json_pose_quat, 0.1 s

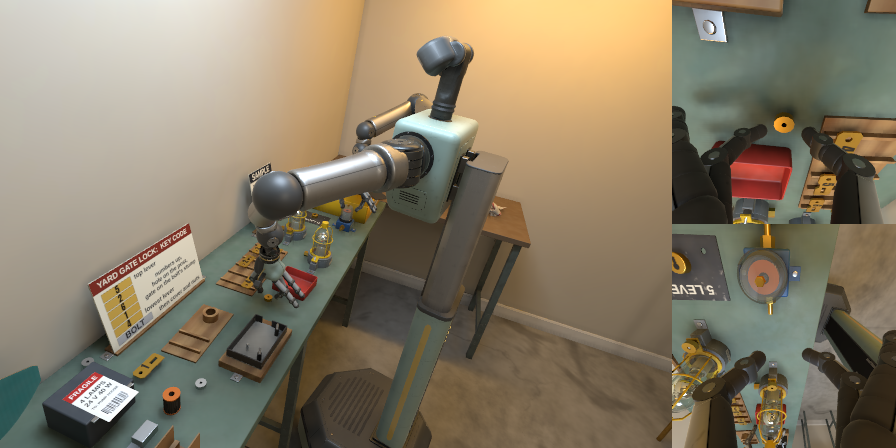R 367 -236 145, -5 16 -98, -96 -27 1, 41, tips 0 -30 145, 23 103 129, 0 29 146, -23 103 129. L 359 316 33, 3 -16 -99, 98 18 0, 39, tips 0 30 144, 23 -103 129, 0 -27 146, -23 -103 129. Base. Camera -190 1159 824, 35 -82 -46, -87 -47 16
{"right": {"position": [0.367, -0.236, 0.145], "rotation": [0.049, -0.793, 0.603, 0.072], "gripper": 0.041, "thumb": [0.000, -0.030, 0.145], "index": [0.023, 0.103, 0.129], "middle": [0.000, 0.029, 0.146], "ring": [-0.023, 0.103, 0.129]}, "left": {"position": [0.359, 0.316, 0.033], "rotation": [0.066, 0.639, 0.765, -0.052], "gripper": 0.039, "thumb": [0.000, 0.030, 0.144], "index": [0.023, -0.103, 0.129], "middle": [0.000, -0.027, 0.146], "ring": [-0.023, -0.103, 0.129]}, "base": [0.000, 0.000, 0.000]}

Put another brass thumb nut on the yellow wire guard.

{"right": {"position": [0.366, -0.235, 0.145], "rotation": [0.050, -0.793, 0.603, 0.072], "gripper": 0.042, "thumb": [0.000, -0.032, 0.145], "index": [0.023, 0.102, 0.129]}, "left": {"position": [0.358, 0.318, 0.021], "rotation": [0.070, 0.639, 0.764, -0.052], "gripper": 0.040, "index": [0.023, -0.103, 0.128], "ring": [-0.023, -0.102, 0.129]}}
